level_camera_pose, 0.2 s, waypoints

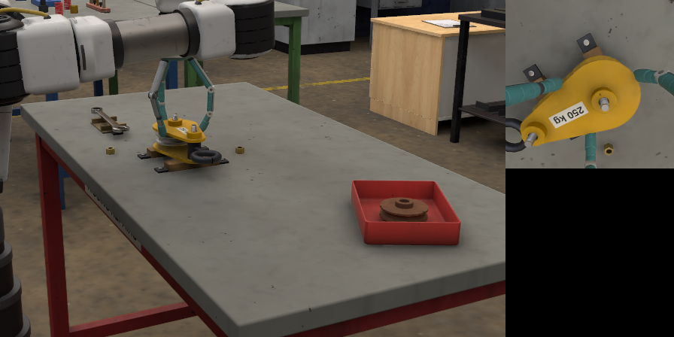R -153 450 1637, 0 100 1, 52 -1 86, 95, tips 0 -44 198, 57 34 200, -43 27 199. Base. Camera 516, 0 31 95, 100 -1 0
R462612659500600501552499586095t500500500i500500500m500500500 B500500500

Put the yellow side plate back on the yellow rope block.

R462612659501600500552499586097t500498500i501501500m498501500
